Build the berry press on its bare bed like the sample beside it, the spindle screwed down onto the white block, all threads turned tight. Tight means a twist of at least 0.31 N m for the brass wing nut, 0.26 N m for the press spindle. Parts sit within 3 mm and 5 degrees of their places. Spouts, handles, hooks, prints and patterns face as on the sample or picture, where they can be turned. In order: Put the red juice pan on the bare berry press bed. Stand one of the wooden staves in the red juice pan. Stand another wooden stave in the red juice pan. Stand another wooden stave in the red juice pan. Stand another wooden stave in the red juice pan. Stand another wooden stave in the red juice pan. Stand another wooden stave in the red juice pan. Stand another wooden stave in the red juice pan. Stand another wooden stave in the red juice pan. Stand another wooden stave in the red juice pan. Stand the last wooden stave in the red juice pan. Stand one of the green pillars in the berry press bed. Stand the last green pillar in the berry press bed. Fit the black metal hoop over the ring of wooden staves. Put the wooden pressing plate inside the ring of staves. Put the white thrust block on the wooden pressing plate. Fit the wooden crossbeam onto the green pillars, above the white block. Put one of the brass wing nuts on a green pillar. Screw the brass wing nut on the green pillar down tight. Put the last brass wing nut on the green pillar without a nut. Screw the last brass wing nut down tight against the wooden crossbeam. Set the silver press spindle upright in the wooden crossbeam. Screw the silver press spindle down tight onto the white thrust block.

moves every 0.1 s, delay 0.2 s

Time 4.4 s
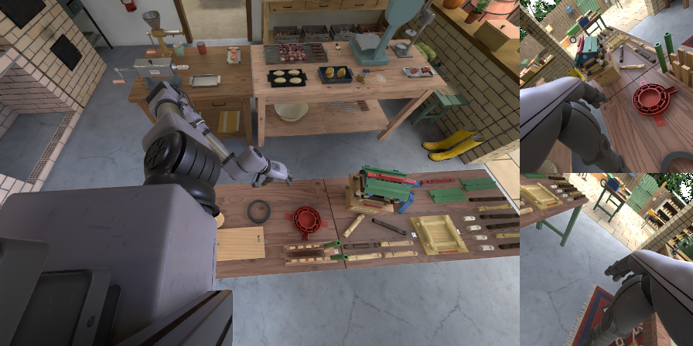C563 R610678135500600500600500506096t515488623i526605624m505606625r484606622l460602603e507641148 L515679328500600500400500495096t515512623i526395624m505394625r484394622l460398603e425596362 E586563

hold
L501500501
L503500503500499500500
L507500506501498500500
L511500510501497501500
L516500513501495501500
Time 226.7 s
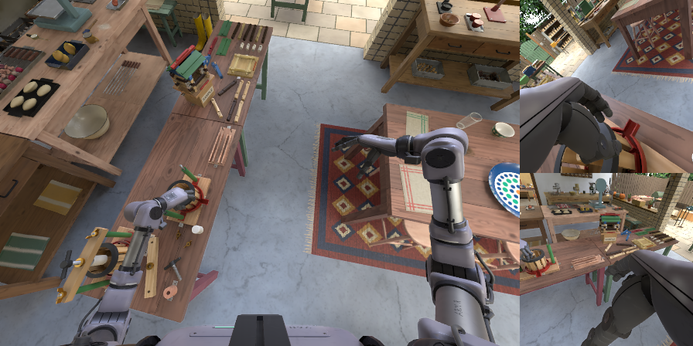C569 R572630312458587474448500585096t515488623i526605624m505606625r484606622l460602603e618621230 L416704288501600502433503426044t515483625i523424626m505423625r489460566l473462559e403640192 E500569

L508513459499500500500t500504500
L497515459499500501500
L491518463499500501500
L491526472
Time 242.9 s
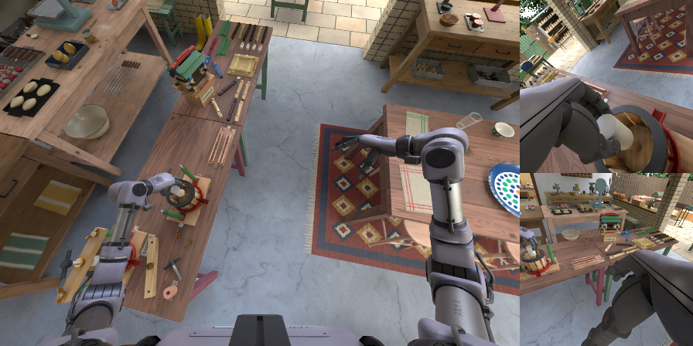C569 R572630312458587474448500585096t515488623i526605624m505606625r484606622l460602603e618621230 L400697305501600498433499426032t514479624i522432626m505432625r488458556l472461551e395637211 E500569

L500505500
L500505500
L499505500
hold
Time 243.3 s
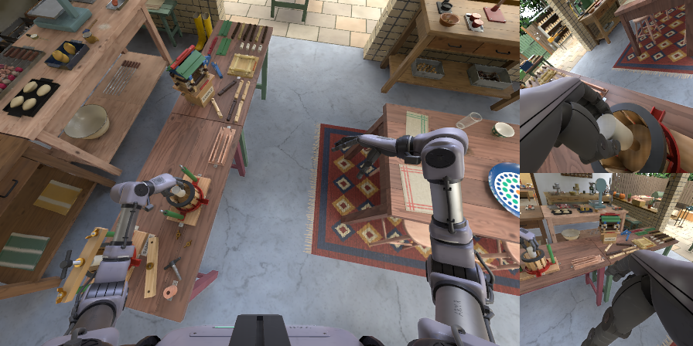C569 R572630312458587474448500585096t515488623i526605624m505606625r484606622l460602603e618621230 L400700305501600498433500426032t514479624i522432626m505432625r488458556l472461551e397638212 E500569

L500501500
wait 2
Lt502486497i499508498m500506498l500499500
L500499500t500499500i500500501m500501500l500500501
Lt500501500i500499500m500499500l500501500
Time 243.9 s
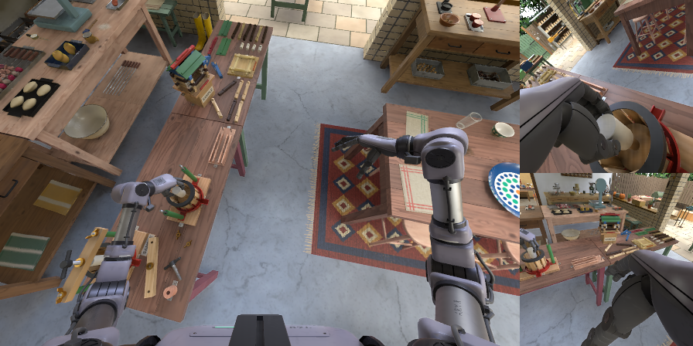C569 R572630312458587474448500585096t515488623i526605624m505606625r484606622l460602603e618621230 L400700305501600498433499426032t514479624i522432626m505432625r488458556l472461551e397638212 E500569

Ll500501500
Lt500500499i500499499m500499499
L500498500t500501500m500499500
L500491500t500504500i500495500m500495500
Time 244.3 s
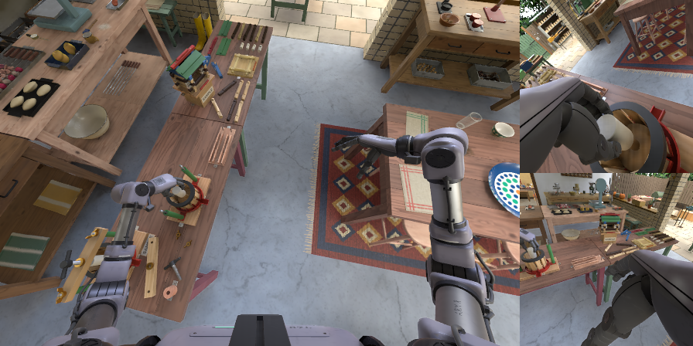C569 R572630312458587474448500585096t515488623i526605624m505606625r484606622l460602603e618621230 L400700305501600498433499426036t514481624i523430626m505431625r488458556l473461551e397638212 E500569

L499482500500498500500t501507500i501491500m500491500r500501504l500501504
L497474498500493500500t501508500i501489500m500489500r500502506l500501506
L495472494500488500500t501506500i501491500m500491500r500502507l500500506
L490479488500484500500t500502500r500501505l500500504
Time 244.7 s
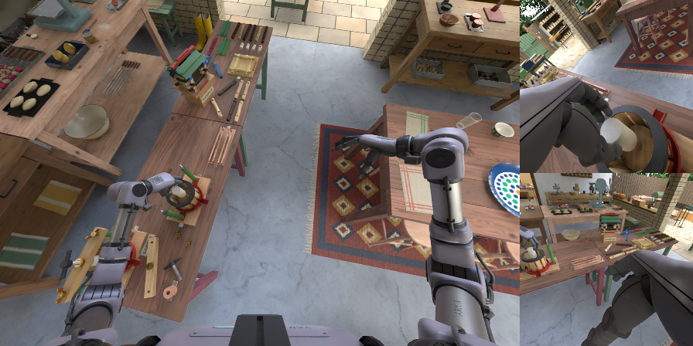C569 R572630312458587474448500585096t515488623i526605624m505606625r484606622l460602603e618621230 L400693305501600498436499423051t515487624i523422626m505422625r488459560l473462555e393635209 E500569

L485490482500481500500r500500504l500500503
L479503475500476500500
L475512470500473500500
L475516466500472500500
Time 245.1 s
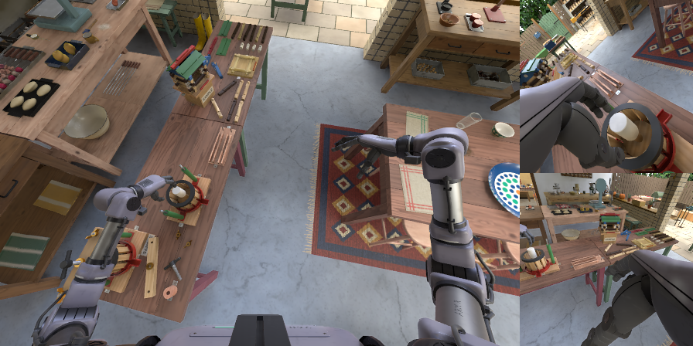C569 R572630312458587474448500585096t515488623i526605624m505606625r484606622l460602603e618621230 L393688297501600499462499408058t515490624i524417626m505417625r489460566l473462559e384627196 E500569

L477517465500471500500
L479519463500470500500
L481519462500470500500
L484519460500469501500
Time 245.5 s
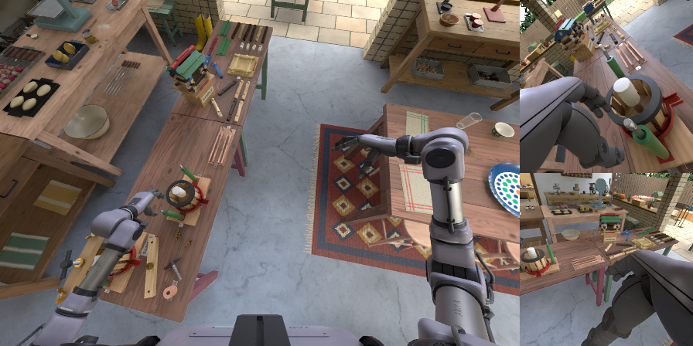C569 R572630312458587474448500585096t515488623i526605624m505606625r484606622l460602603e618621230 L383695282502600499503499400058t515490624i524417626m505417625r489460566l473462559e382621181 E500569

L486519461500470501500
L488520459500469500500
L489518460500470500500
L490518458500470501500
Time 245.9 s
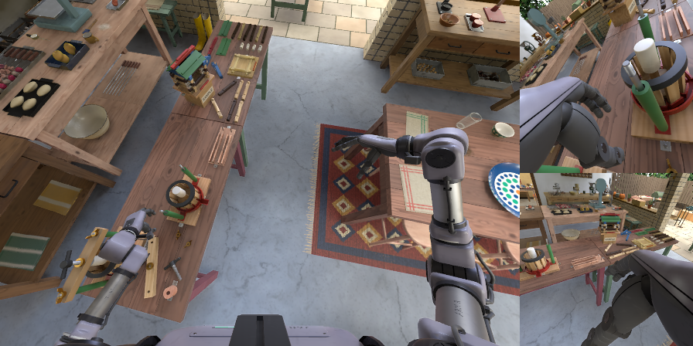C569 R572630312458587474448500585096t515488623i526605624m505606625r484606622l460602603e618621230 L377703265502600500547499412058t515490624i524417626m505417625r489460566l473462559e388621169 E500569

L491518459500470501500
L490519458500470501500
L490519459500470501500
L491519459499470500500
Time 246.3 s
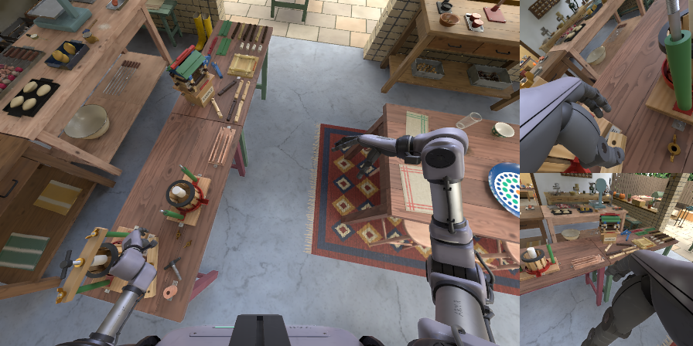C569 R572630312458587474448500585096t515488623i526605624m505606625r484606622l460602603e618621230 L373711247501600501581500441058t515490624i524417626m505417625r489460566l473462559e397622161 E500569

L491518459499470500500
L491518460500470501500
L491518461500471501500
L493519468500475500500
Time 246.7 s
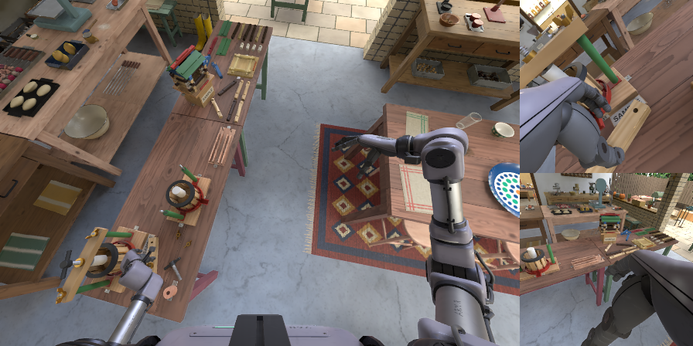C569 R572630312458587474448500585096t515488623i526605624m505606625r484606622l460602603e618621230 L369719228500600501599501483058t515490624i524417626m505417625r489460566l473462559e404625157 E500569

L494521476499480500500
L497520486499487500500
L500516496500493500500
L500509499
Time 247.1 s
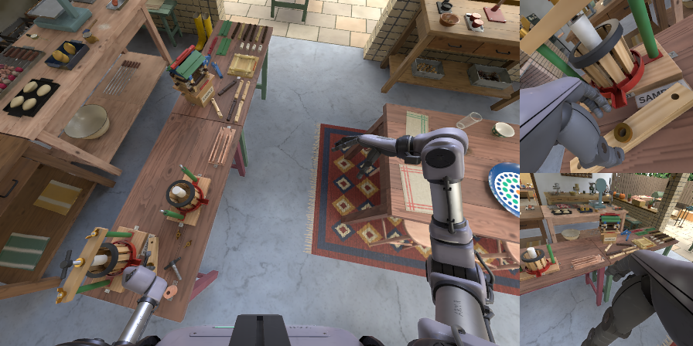C569 R572630312458587474448500585096t515488623i526605624m505606625r484606622l460602603e618621230 L367728218500600501599500513058t515490624i524417626m505417625r489460566l473462559e409629159 E500569

hold
hold
hold
L500504500t500498500m500502500
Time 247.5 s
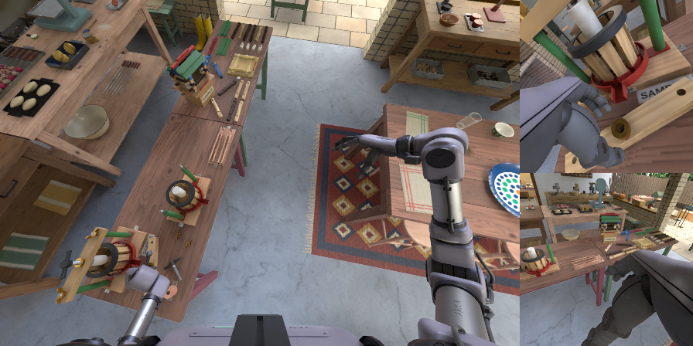C569 R572630312458587474448500585096t515488623i526605624m505606625r484606622l460602603e618621230 L367730217499600501599501516058t515490624i524417626m505417625r489460566l473462559e410631160 E500569

L500509500499501501500t500494500i500503499m500505500
L500513501m500505500
L500514501500500500500t500495500i500504500m500505500
L500513500t500496500i500505500m500505500
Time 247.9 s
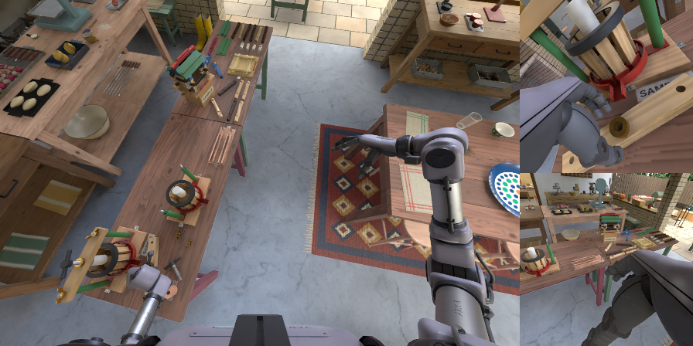C569 R572630312458587474448500585096t515488623i526605624m505606625r484606622l460602603e618621230 L367734217498600500599502515050t515485624i524419625m505421625r489460566l473462559e412633162 E500569

L500511499t500496500m500505500
L500509500i500505500m500505500
L500505500t500496500i500505500m500505500
L500503500t500496500m500505500
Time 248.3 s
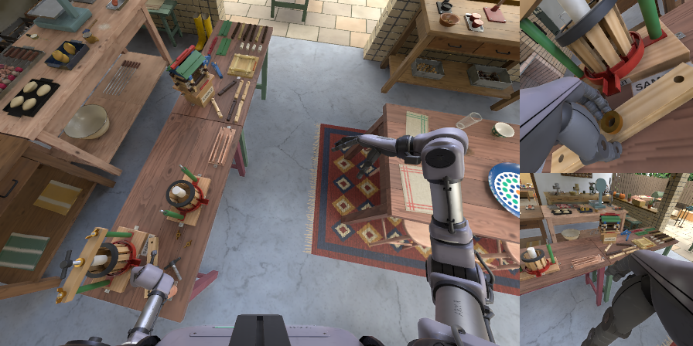C569 R572630312458587474448500585096t515488623i526605624m505606625r484606622l460602603e618621230 L366739217499600500599501515040t515481624i523424625m505427625r489460566l473462559e414636165 E500569

Lt500496500i500505500m500502500
L500500500t500501500i500505500m500500499
Li500505500
L500499500t501490498i500503499m500505498
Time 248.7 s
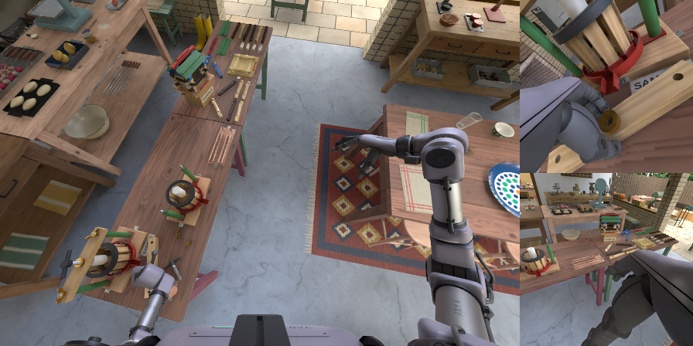C569 R572630312458587474448500585096t515488623i526605624m505606625r484606622l460602603e618621230 L366739217499600500599501515035t515480625i523429625m505429626r489460566l473462559e414636166 E500569

L500491500t502474493i499509497m500512496r500500497l500500498
L500480501500501500500t504461486i499516495m500518494
L499466504500502500500t504461485i499519494m500519493r500500497l500500497
L500456509500504500500r500500497
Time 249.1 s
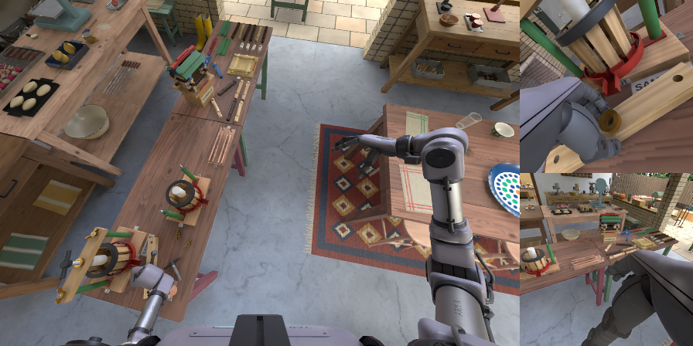C569 R572630312458587474448500585096t515488623i526605624m505606625r484606622l460602603e618621230 L367735217499600500599501515032t515477624i523430625m505430625r489460564l473462558e413634163 E500569

L501454519500505500500m500520492l500500498
L502455531500505499500r500500497l500500498
L503461543500505499500r500500497l500500498
L503467550500505500500
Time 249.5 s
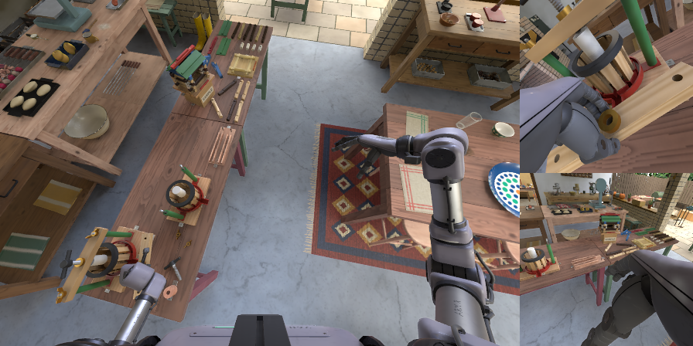C569 R572630312458587474448500585096t515488623i526605624m505606625r484606622l460602603e618621230 L367716226499600500600501509031t515477624i523430625m505430625r489460561l473462555e403625159 E500569

L504471555500506500500r500499497l500499498
L503472556500506499500
L503473555500505499500
L504472555500505500500r500499499l500499498
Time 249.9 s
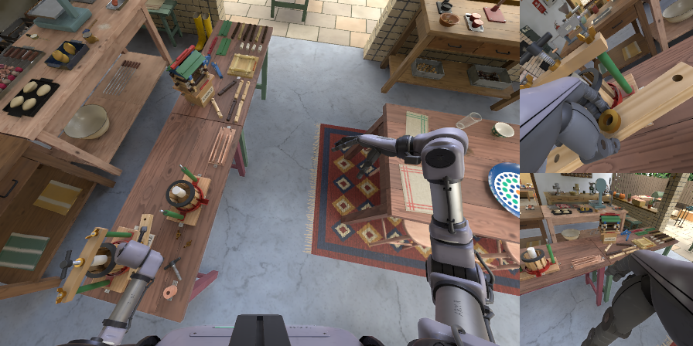C569 R572630312458587474448500585096t515488623i526605624m505606625r484606622l460602603e618621230 L368703248500600500600500501031t515477624i523430625m505430625r488459557l473461553e398629170 E500569

L506473555500505500500
L508472555500506500500
L514472552500506500500
L522472550500505500500
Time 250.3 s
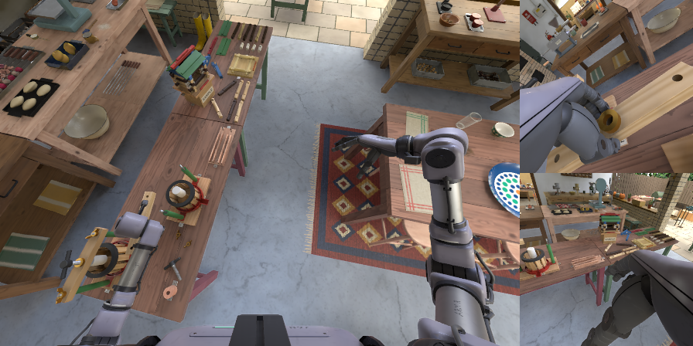C569 R572630312458587474448500585096t515488623i526605624m505606625r484606622l460602603e618621230 L371691272500600500600500493031t515477624i523430625m505430625r488458556l472461551e401638188 E500569

L531474543500505500500
L538474539500505500500
L540477533500505499500
L539480528500505499500
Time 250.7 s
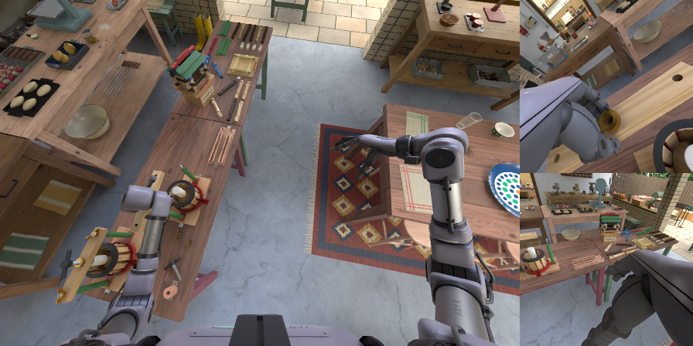C569 R572630312458587474448500585096t515488623i526605624m505606625r484606622l460602603e618621230 L383679291500600499599499485031t515477624i523430625m505430625r488458556l472461551e417648208 E500569

L533489521500504500500
L525498515
L513507508501501500500
L504512503
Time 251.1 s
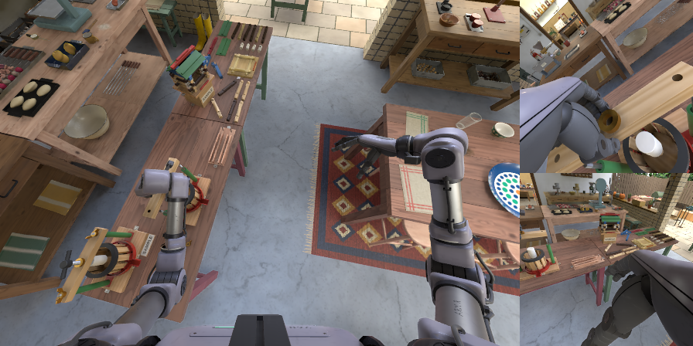C569 R572630312458587474448500585096t515488623i526605624m505606625r484606622l460602603e618621230 L398674301501600499598499480031t515477624i523430625m505430625r488458556l472461551e434650220 E500569

L500509500500501500500
hold
hold
hold
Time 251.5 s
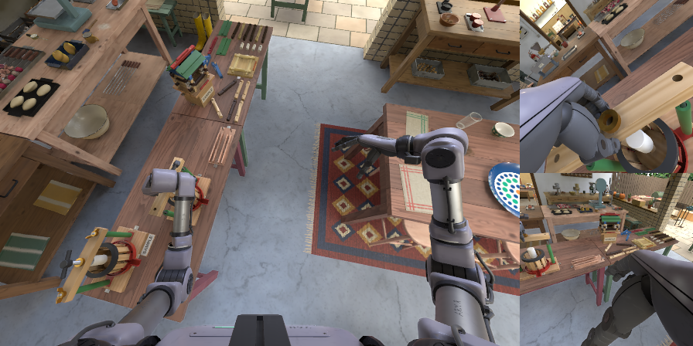C569 R572630312458587474448500585096t515488623i526605624m505606625r484606622l460602603e618621230 L399677302501600499598499478031t515477624i523430625m505430625r488458556l472461551e435651219 E500569

hold
L500501499502500500500
L500503499503500500500
L500505499
L500505501
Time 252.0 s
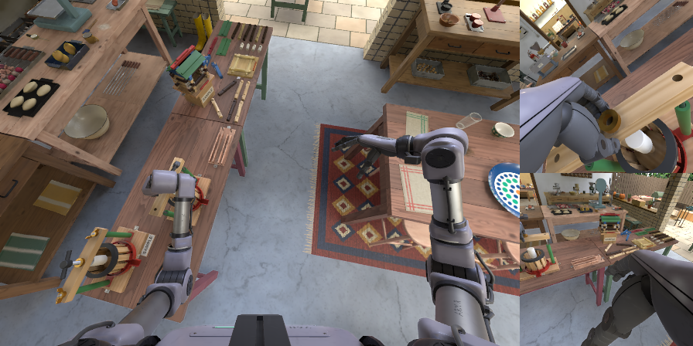C569 R572630312458587474448500585096t515488623i526605624m505606625r484606622l460602603e618621230 L399678302501600501598499478031t515477624i523430625m505430625r488458556l472461551e435651218 E500569

L500505501
L500505500
L500504499
hold
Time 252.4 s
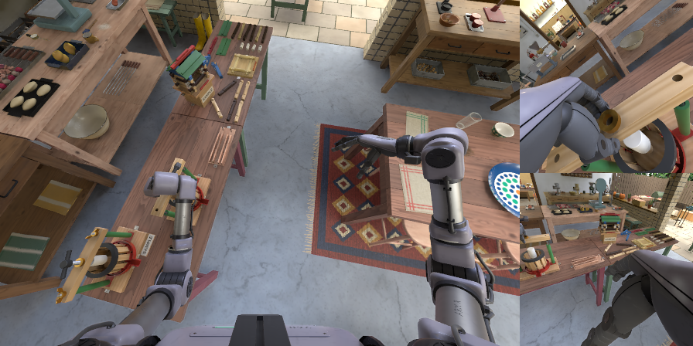C569 R572630312458587474448500585096t515488623i526605624m505606625r484606622l460602603e618621230 L399681302501600502598500478031t515477624i523430625m505430625r488458556l472461551e435651217 E500569

hold
L500500501
L500505501
L500511501
L500517500
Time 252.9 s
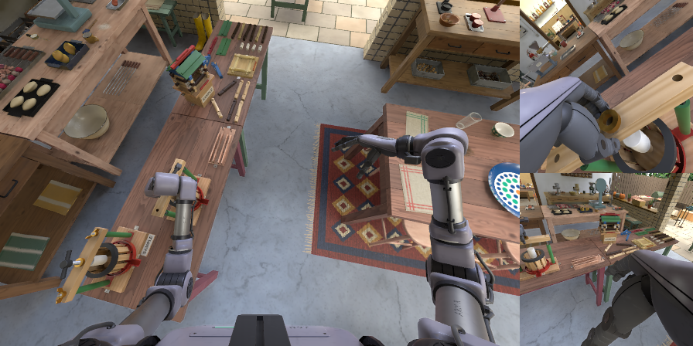C569 R572630312458587474448500585096t515488623i526605624m505606625r484606622l460602603e618621230 L399682302501600502598500478031t515477624i523430625m505430625r488458556l472461551e436651217 E500569

L500519500
L500515500
L500510500
L500505500
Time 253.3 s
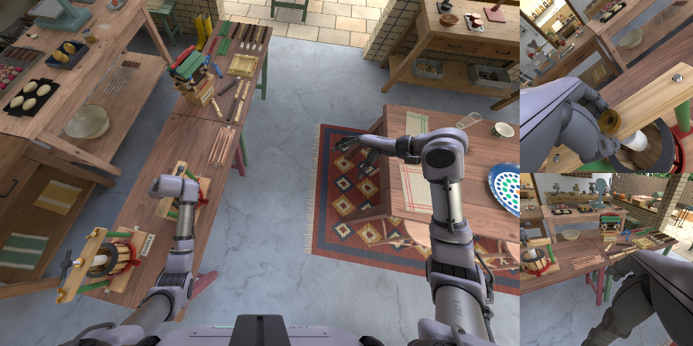C569 R572630312458587474448500585096t515488623i526605624m505606625r484606622l460602603e618621230 L399689302501600501598499478031t515477624i523430625m505430625r488458556l472461551e436651216 E500569

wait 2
Lt504471491i499514496m500516494r500499500l500499500
L500500500t501490498i500505499m500506498
Lt500501500i500499500m500500501r500501500l500501500
Lm500499500r500501500l500501500
Li500499500m500499500
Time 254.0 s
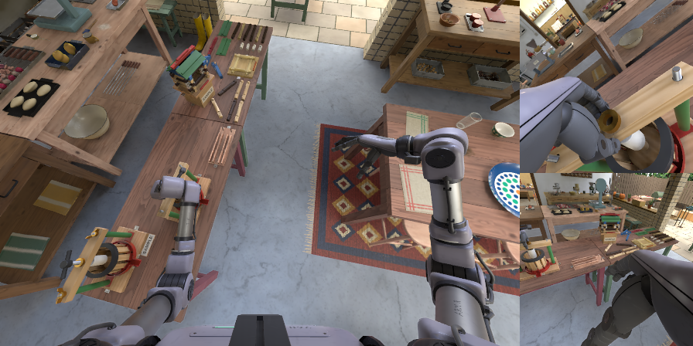C569 R572630312458587474448500585096t515488623i526605624m505606625r484606622l460602603e618621230 L399691302501600502598500478033t515478624i523430625m505430625r488457556l472460551e436651215 E500569

Lt500499500i500499500m500499500
Lt500502500i500497500m500497500
L500498500t500507500i501493500m500493500r500501503l500501502
L500490500t500508500i501492500m500491500r500501505l500501505
L499481500t500505500i500495500m500495500r500502506
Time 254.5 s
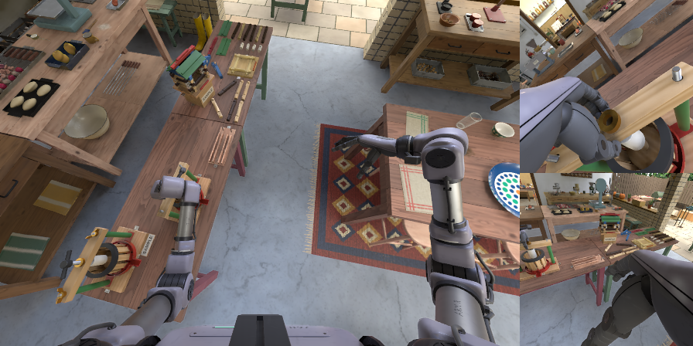C569 R572630312458587474448500585096t515488623i526605624m505606625r484606622l460602603e618621230 L399690302501600502598499478041t515481624i523425625m505426625r488458557l473461552e436651215 E500569

L499476497500499500500t500501500i500499500r500501506l500501505
L499475491r500500505l500501504
L497483478499498500500
L494493465499497500500
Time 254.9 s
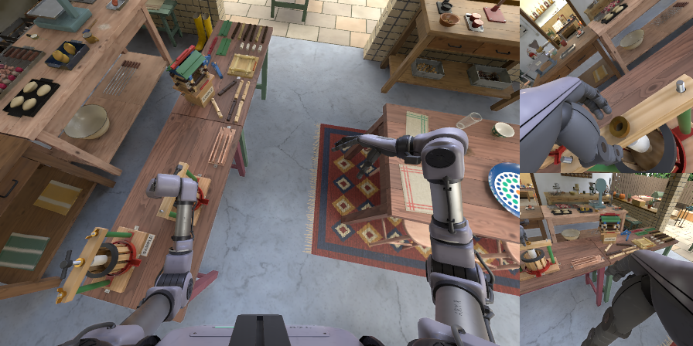C569 R572630312458587474448500585096t515488623i526605624m505606625r484606622l460602603e618621230 L399681300501600502598500479050t515486624i523421625m505420625r489460564l473463558e435651215 E500569

L491499451499496500500r500500501
L490502443500496500500
L490506440499496500500
L491511444499496500500
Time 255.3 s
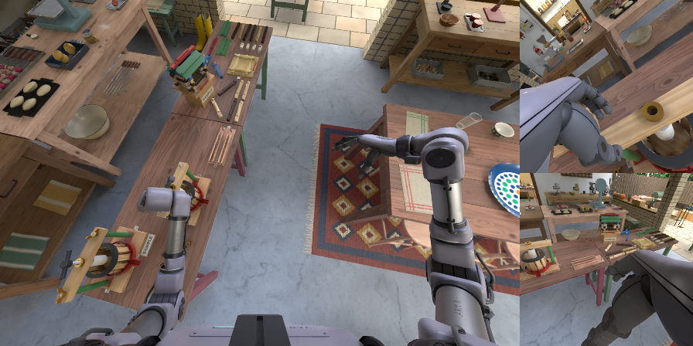C569 R572630312458587474448500585096t515488623i526605624m505606625r484606622l460602603e618621230 L395679281501600502599500484050t515486624i523421625m505420625r489460566l473463559e429650197 E500569

L492520454499496500500
L494530464499496500500
L496541476500496500500
L498551485500495500500
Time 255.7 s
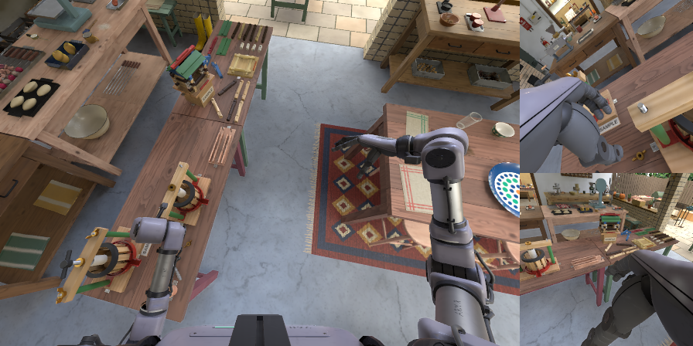C569 R572630312458587474448500585096t515488623i526605624m505606625r484606622l460602603e618621230 L392688260500600501599500490050t515486624i523421625m505420625r489460566l473463559e423644176 E500569

L499558493499495500500
L500559499500496500500
L500555501500496501500
L500545500500497501500
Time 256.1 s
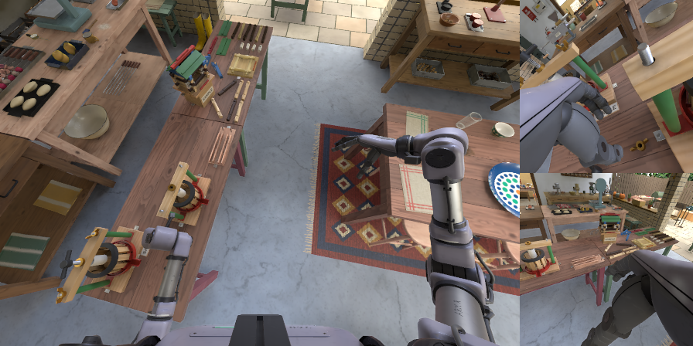C569 R572630312458587474448500585096t515488623i526605624m505606625r484606622l460602603e618621230 L391712256501600500600499497050t515486624i523421625m505420625r489460566l473463559e428645176 E500569

L500534500500498500500
L500521500
L500509501
hold
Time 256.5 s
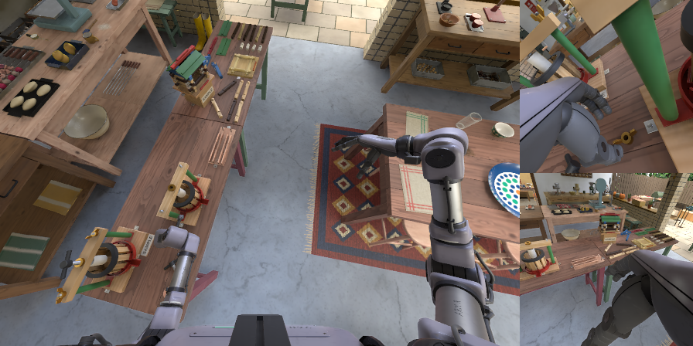C569 R572630312458587474448500585096t515488623i526605624m505606625r484606622l460602603e618621230 L391727256500600500600500500050t515486624i523421625m505421625r489460566l473463559e432648182 E500569

hold
hold
L499505499t500496500i500503500m500503500
L499511499500500501500t500495500i500505500m500505500
L500514499t500495500m500505500
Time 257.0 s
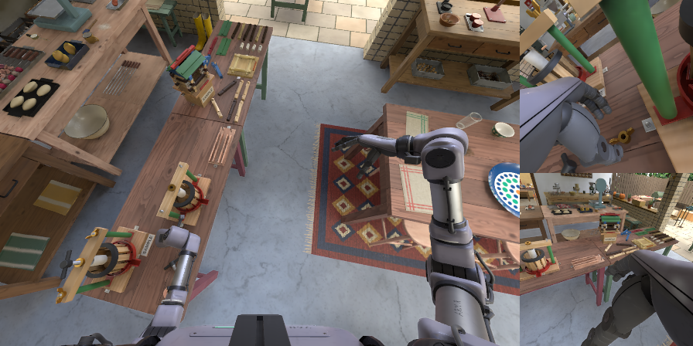C569 R572630312458587474448500585096t515488623i526605624m505606625r484606622l460602603e618621230 L392728256500600500600500500050t515486624i523421625m505421625r489460566l473463559e432648183 E500569

L501513500t500496500i500505500m500505500
L500511500t500496500i500505500m500505500
L500508500t500496500i500505500m500505500
L500507500t500496500i500505500m500505500
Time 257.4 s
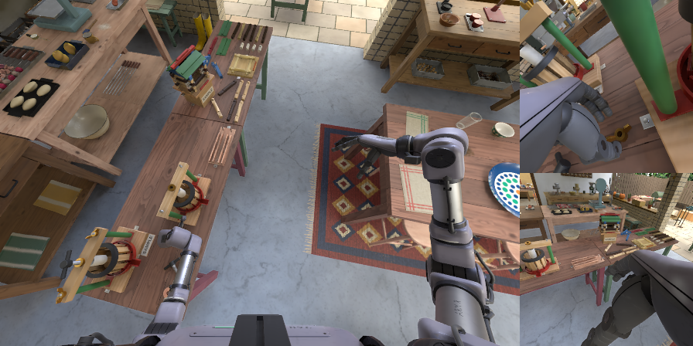C569 R572630312458587474448500585096t515488623i526605624m505606625r484606622l460602603e618621230 L391734256499600500600501500038t515480624i523427625m505427625r489460566l473463559e433649185 E500569

L500507500t500496500i500505500m500505500
L500507500t500496500i500505500m500505500
L500507500t500495500i500505500m500505500
L500506500t500495500i500505500m500505500
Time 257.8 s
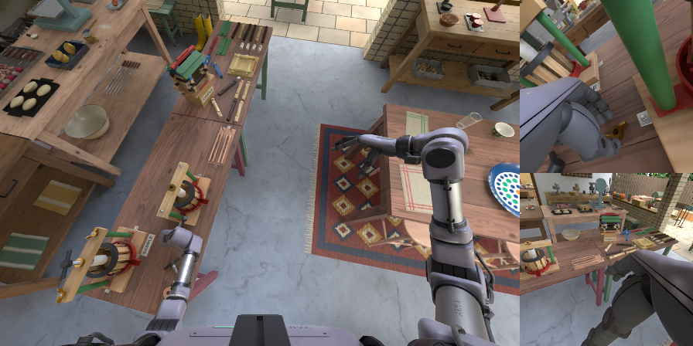C569 R572630312458587474448500585096t515488623i526605624m505606625r484606622l460602603e618621230 L391737256499600500600501500027t515475624i522434625m505433625r489460566l473463559e433649187 E500569

L500506500t500495500i500505500m500505500
L500504500t500495500i500505500m500505500
L500502500t500501500i500503500m500505500
Li500500499m500505500
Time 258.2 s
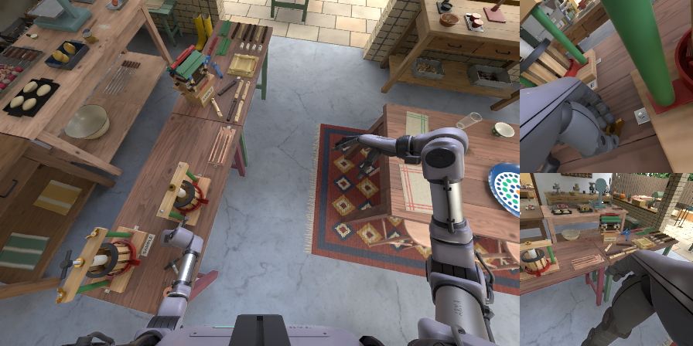C569 R572630312458587474448500585096t515488623i526605624m505606625r484606622l460602603e618621230 L391740256499600500600501500016t515470625i522439625m505439625r489460566l473463559e433650188 E500569

Lt501497499i500502499m500501499
Lt502484496i499506498m500503498r500500498l500500499
L500501500t502476492i499511497m500506496r500500497l500500497
L500499500t502478493m500508497
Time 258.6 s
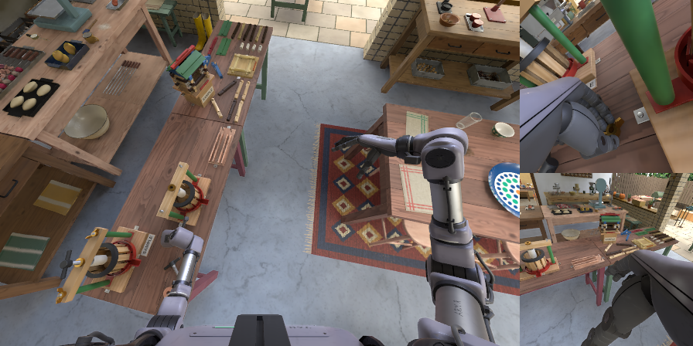C569 R572630312458587474448500585096t515488623i526605624m505606625r484606622l460602603e618621230 L391740256499600500600501500015t515471624i522440625m505443625r489460566l473463559e433650188 E500569

L500491500i499512496m500508496r500500497
L500480500t502481494i499513495r500500497l500500498
L500465500500501500500l500500498
L500453500500502500500t503480493i499514495r500500497l500500498
